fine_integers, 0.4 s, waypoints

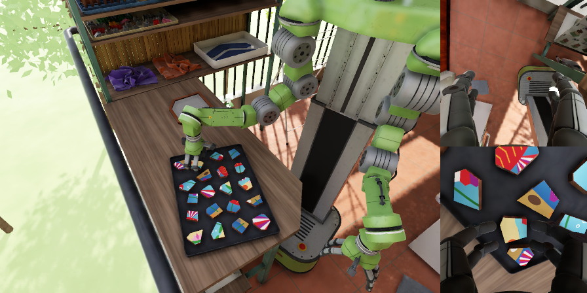R 417 -369 32, 0 0 -100, 89 46 0, 52, tips 18 -34 134, 18 34 134, -18 34 134, -18 -34 133. L 396 291 39, 0 0 -100, 0 -100 0, 126, tips 18 74 147, 18 -74 147, -18 -74 147, -18 74 147. Base. Camera 875 202 872, -51 -48 -72, -68 73 -1
41744,-36888,3162,-16369,-26779,19,5215,1842,-3393,13361,1842,3422,13352,-1842,3376,13350,-1842,-3425,13350,39576,29062,3874,-31405,13,28,12610,1843,7401,14657,1842,-7408,14654,-1842,-7408,14654,-1842,7408,14653,0,0,0

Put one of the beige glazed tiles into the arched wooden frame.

41857,-36803,1517,-16293,-26912,81,5203,1842,-3456,13401,1842,3452,13359,-1842,3417,13361,-1842,-3455,13357,39539,29067,3883,-31404,12,3,12610,1843,7402,14656,1842,-7410,14653,-1842,-7409,14653,-1842,7410,14652,-9,-8,1
